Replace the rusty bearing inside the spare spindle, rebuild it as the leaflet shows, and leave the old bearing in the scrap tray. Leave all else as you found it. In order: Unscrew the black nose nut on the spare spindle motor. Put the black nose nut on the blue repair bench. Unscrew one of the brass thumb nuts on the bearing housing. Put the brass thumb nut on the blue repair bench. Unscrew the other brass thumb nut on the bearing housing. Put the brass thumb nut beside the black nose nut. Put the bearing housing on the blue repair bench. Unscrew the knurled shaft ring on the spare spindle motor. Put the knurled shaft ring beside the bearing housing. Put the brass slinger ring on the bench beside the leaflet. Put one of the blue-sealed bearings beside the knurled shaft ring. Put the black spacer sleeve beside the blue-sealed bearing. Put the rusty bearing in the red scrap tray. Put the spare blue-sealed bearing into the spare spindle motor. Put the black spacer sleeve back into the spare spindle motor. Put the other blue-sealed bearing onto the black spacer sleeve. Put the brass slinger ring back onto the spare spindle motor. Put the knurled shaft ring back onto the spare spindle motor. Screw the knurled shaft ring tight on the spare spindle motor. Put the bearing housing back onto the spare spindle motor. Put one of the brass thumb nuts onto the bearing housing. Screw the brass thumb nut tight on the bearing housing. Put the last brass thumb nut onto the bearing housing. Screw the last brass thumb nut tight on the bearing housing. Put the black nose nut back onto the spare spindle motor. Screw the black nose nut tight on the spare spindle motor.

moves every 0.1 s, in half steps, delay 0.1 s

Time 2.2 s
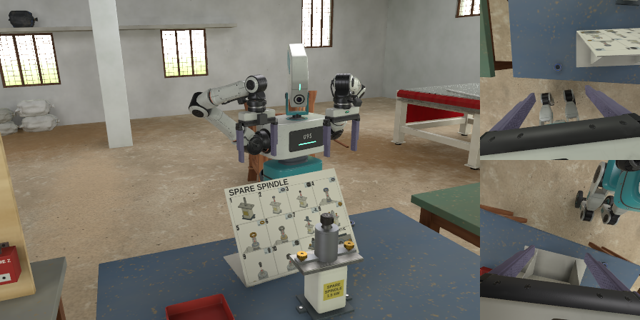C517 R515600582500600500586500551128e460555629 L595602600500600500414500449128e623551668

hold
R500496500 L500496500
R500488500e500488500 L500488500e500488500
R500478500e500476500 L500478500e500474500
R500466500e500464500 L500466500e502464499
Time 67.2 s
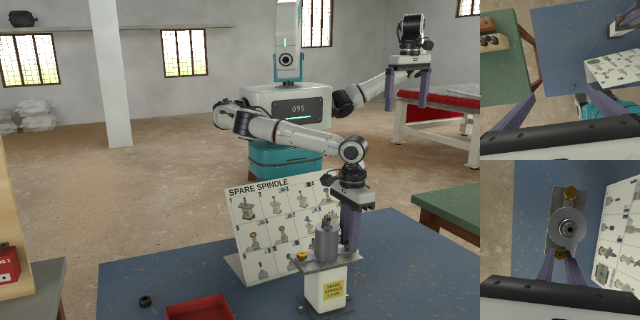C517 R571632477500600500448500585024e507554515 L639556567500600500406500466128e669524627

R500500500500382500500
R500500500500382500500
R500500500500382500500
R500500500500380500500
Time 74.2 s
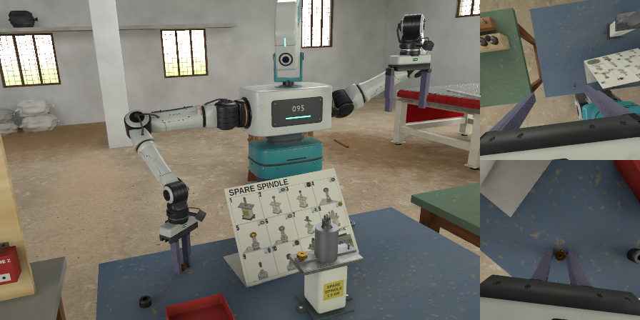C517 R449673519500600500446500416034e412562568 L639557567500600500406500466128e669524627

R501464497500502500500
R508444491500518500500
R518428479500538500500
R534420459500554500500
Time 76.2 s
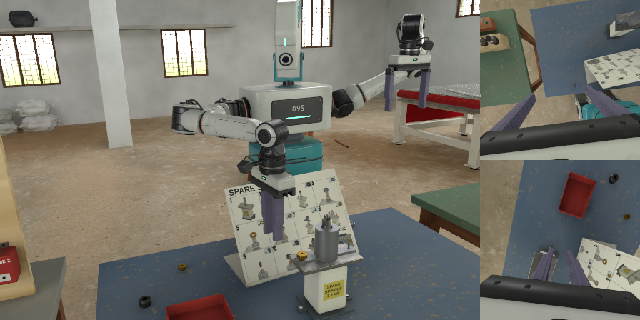C517 R526618467500600501464499593034e472548515 L639556567500600500406500466128e669524627

R564534495497546499500
R534540499497534499500
R515534499499522498500
R504520499499512498500
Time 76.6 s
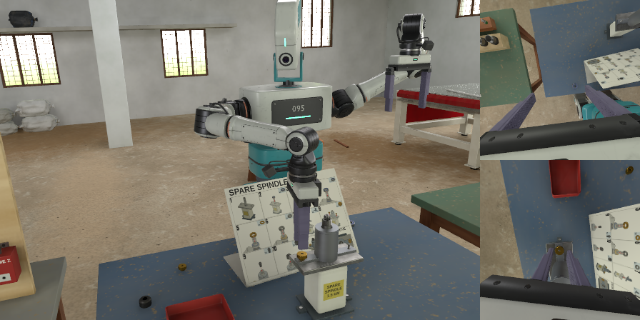C517 R538625466500600500495500600034e480552513 L639556567500600500406500466128e669524627

hold
hold
hold
R500512500
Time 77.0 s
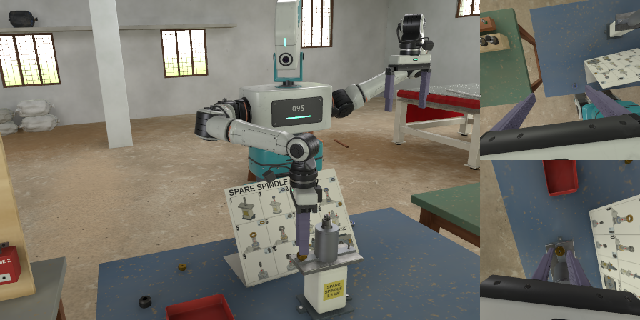C517 R538626466500600500498500600034e480552513 L639556567500600500406500466128e669524627

R500524500
R498530501
R500528500
hold
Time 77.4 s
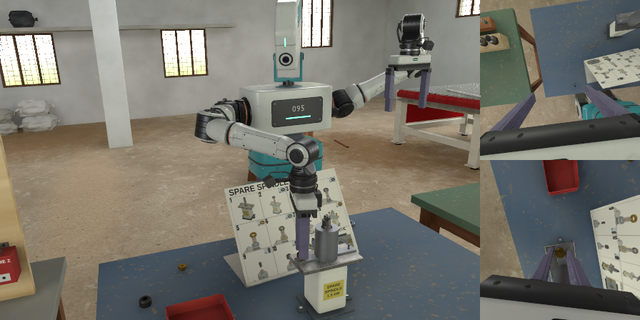C517 R538631466500600500498500600034e480555513 L639556567500600500406500466128e669524627

R500504500500500500466
hold
hold
hold
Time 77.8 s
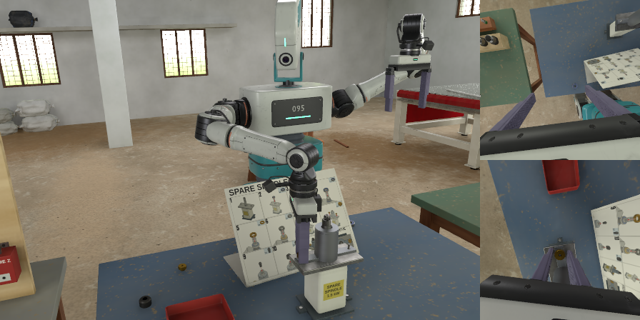C517 R538633466500600500498500600032e480555513 L639556567500600500406500466128e669524627

hold
hold
R500500500500492500500
R500500500500450500500e504496499
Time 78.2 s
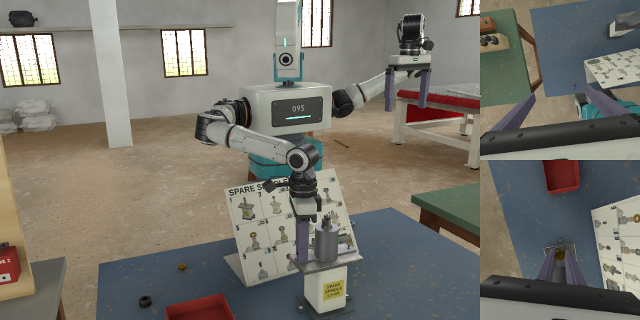C517 R538633466500600500496500600024e480555513 L639556567500600500406500466128e669524627

R500500500501404502500
R500500500500386500500
R500500500500382500500
R500500500500382500500
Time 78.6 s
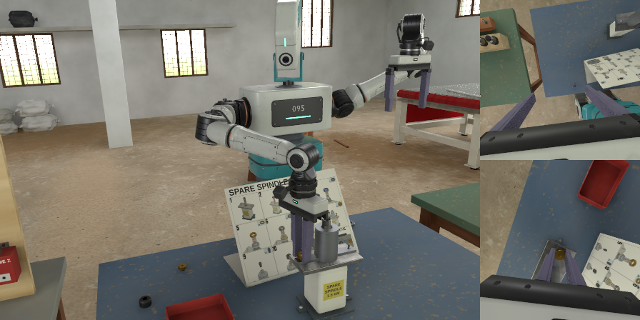C517 R538633466500600500426500567024e480556513 L639556567500600500406500466128e669524627

R500500500500382500500
R500500500500382500500
R500500500500382500500
R498500501500380500500
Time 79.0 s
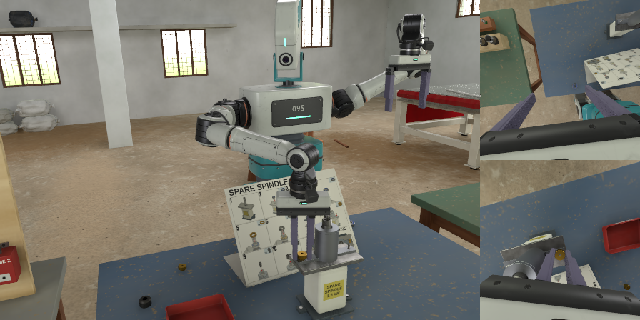C517 R538633466500600500401500484024e480557513 L639556567500600500406500466128e669524627

R498500501500380500500
R498500501500382500500e500494500
R498500501500382500500
R498500501500382500500
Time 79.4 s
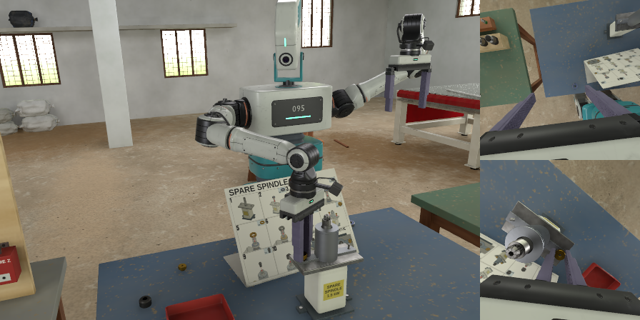C517 R538632466500600500451500413024e480557513 L639556567500600500406500466128e669524627

R498500501500382500500
R498500501500382500500
R498500501500382500500
R498500501500382500500
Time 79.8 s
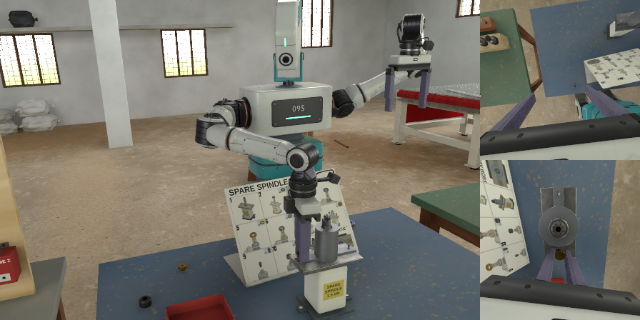C517 R538632466500600500537500407024e480558513 L639557567500600500406500466128e669524627

R498500501500382500500
R497500499500380500500
R497500499500380500500
R497500499498382501500
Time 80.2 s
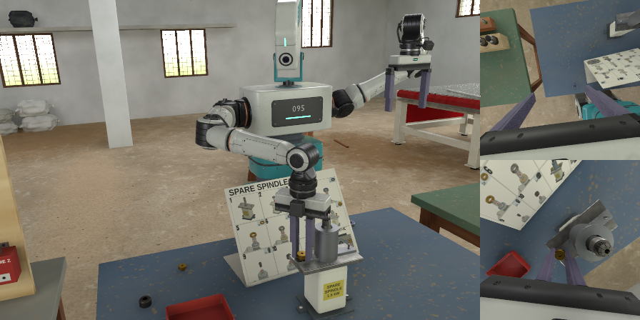C517 R538632466500600500596500472024e480559513 L639557567500600500406500466128e669524627

R499500498498390501510
R499500498500432500500
R499500498500476500500
L500500500
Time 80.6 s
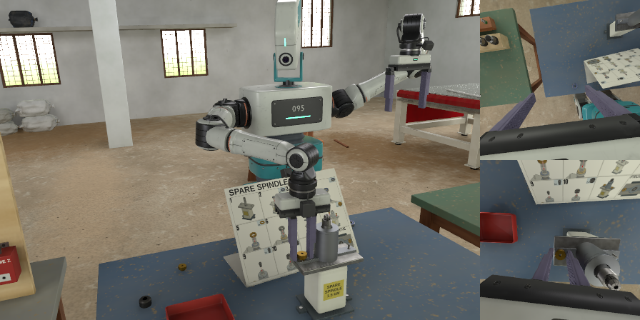C517 R538632466500600500597500524034e479559513 L639556567500600500406500466128e669524627

R503500501500508500500
R501500502500550500500
R500500500500594500500e502490499 Le501500502
R500500500500614500500
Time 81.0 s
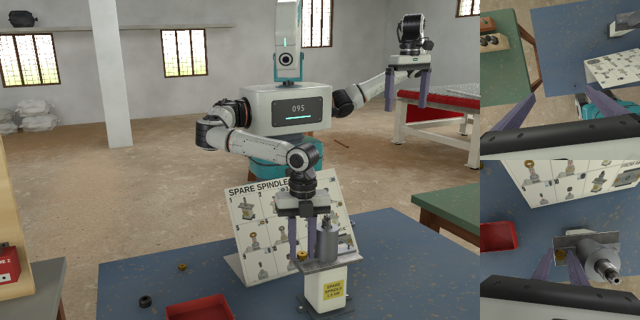C517 R538633466500600500599500488034e480558513 L639556567500600500406500466128e669524627

R502498499500618500500
R500500500500618500500
R500500500500618500500
R500500500500618500500
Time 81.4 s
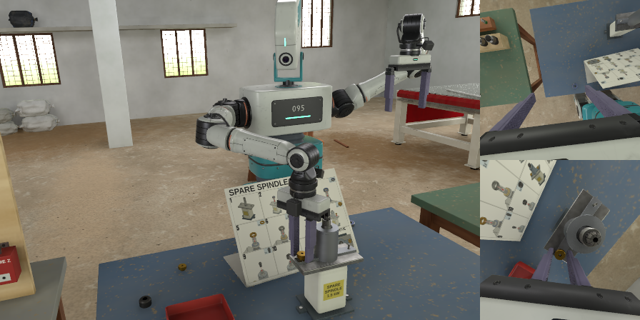C517 R538632466500600500553500415034e480558513 L639556567500600500406500466128e669524627

R500500500500618500500
R500500500500618500500
R500500500500618500500
R500500500500618500500
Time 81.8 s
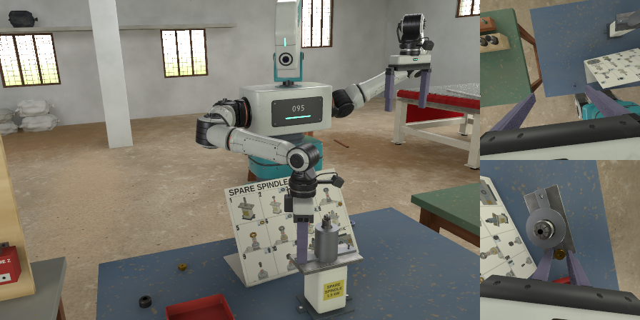C517 R538632466500600500467500406034e480558513 L639556567500600500406500466128e669524627

R500500500498618501500
R500500500498618501500e502492499
R500500500500616500500
R500498500499616498500
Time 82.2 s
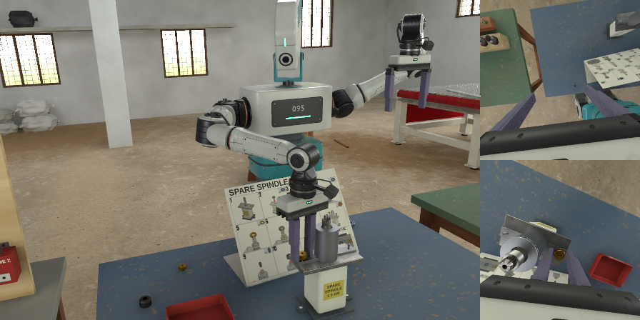C517 R538632466500600500406500466034e480557513 L639557567500600500406500466128e669524627

R500498500500618500500
R500500500500618500500
R500502500500618500500
R500500500500618500500e502492499
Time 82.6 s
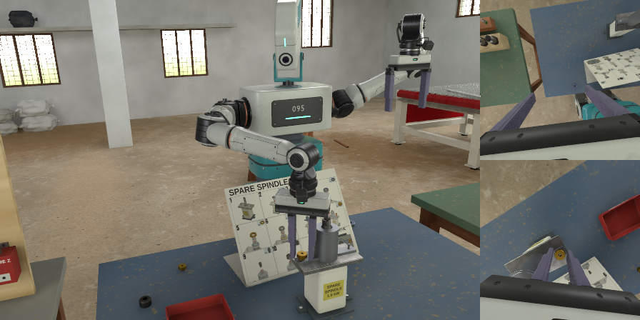C517 R538632466500600500415500552034e480556513 L639556567500600500406500466128e669524627

R500500500500618500500
R500500500500618500500
R501502502500610500500
R500500500500568500500
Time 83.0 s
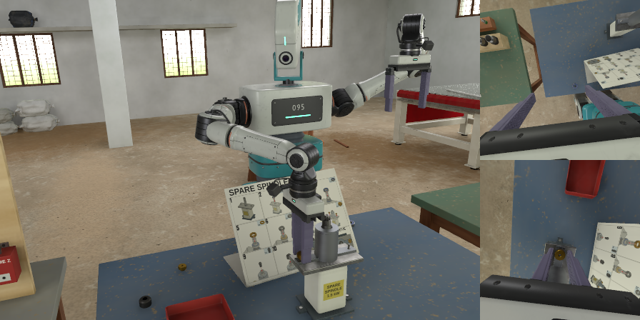C517 R538632466500600500485500599034e480555513 L639557567500600500406500466128e669523627

R500500500500524500500
hold
R500500500
R500500500500498500466
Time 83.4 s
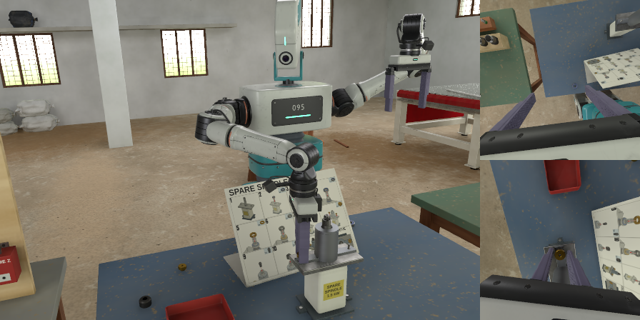C517 R538632466500600500496500600034e480555513 L639556567500600500406500466128e669523627

hold
hold
hold
R500500500500492500500
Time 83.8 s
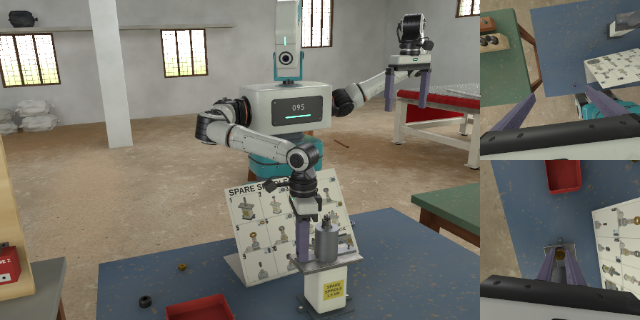C517 R538632466500600500495500600025e480555513 L639556567500600500406500466128e669523627

R500500500500450500500
R500500500500406500500
R500500500500386500500
R500500500500382500500
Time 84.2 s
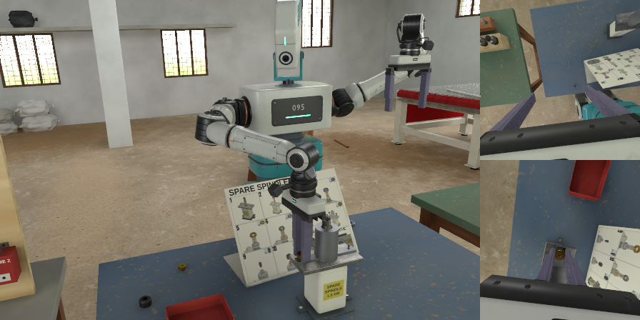C517 R538632466500600500441500580025e480556513 L639556567500600500406500466128e669523627

R500500500500382500500
R500500500500382500500
R500500500500382500500e504498499
R500500500500382500500
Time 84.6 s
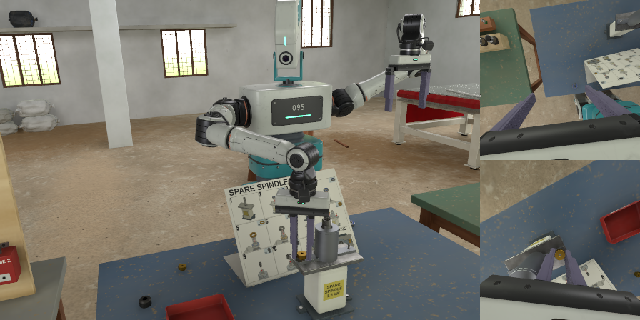C517 R538632466500600500400500504025e480556513 L639557567500600500406500466128e669523627

R500500500500382500500
R500500500500380500500
R498500501500380500500
R498500501500382500500
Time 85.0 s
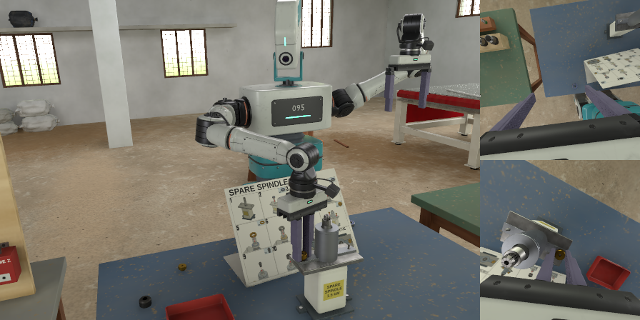C517 R538632466500600500435500424025e480557513 L639556567500600500406500466128e669523627

R500500500500382500500
R500500500500382500500
R500500500500382500500
R498500501500382500500
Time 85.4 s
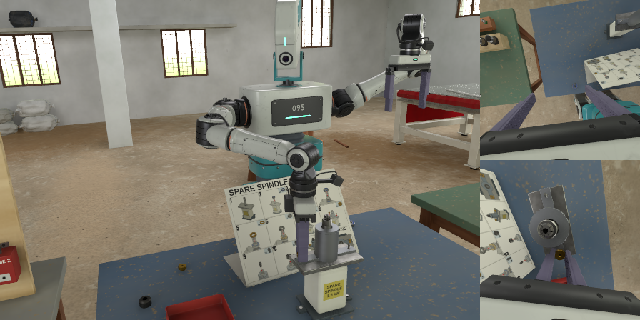C517 R538632466500600500518500402025e480558513 L639556567500600500406500466128e669523627

R498500501500382500500
R500500500500380500500
R500500500500380500500
R500500500500382500500e500494500 Le498500501
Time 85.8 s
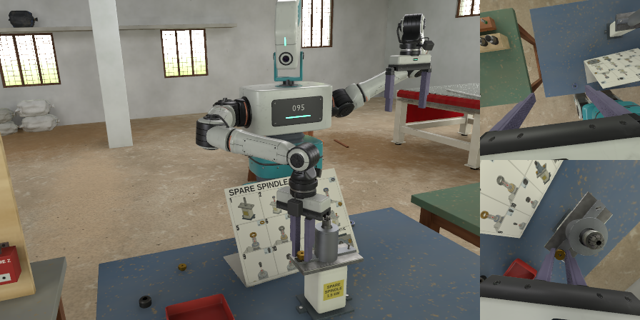C517 R538632466500600500588500453025e480559513 L639556567500600500406500466128e669523627

R500500500500382500500
R500500500500390500510
R500500500500432500500
R500500500500476500500
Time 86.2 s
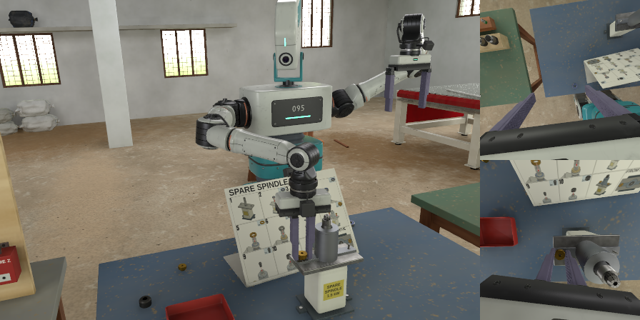C517 R538632466500600500597500524025e480558513 L639556567500600500406500466128e669523627

hold
hold
hold
R500500500500508500500
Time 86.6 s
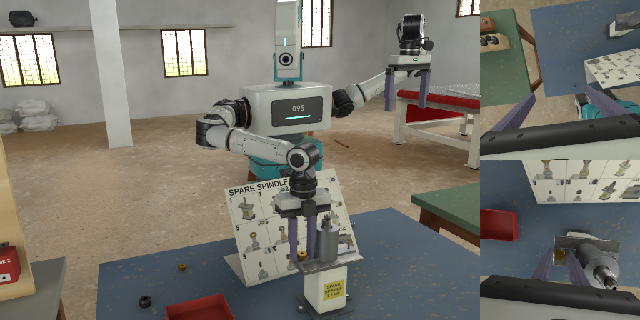C517 R538632466500600500597500526035e480558513 L639556567500600500406500466128e669523627

R500500500500550500500
R500500500500594500500
R500500500500614500500
R500500500500618500500
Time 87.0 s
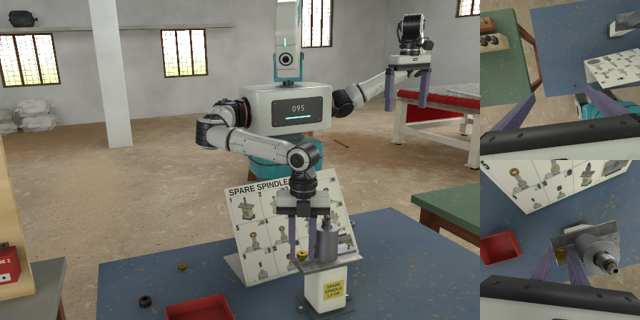C517 R538632466500600500595500468035e480558513 L639556567500600500406500466128e669523627

R500500500500618500500
R500500500500618500500
R500500500500618500500
R500500500498618501500e498490501 Le500500500
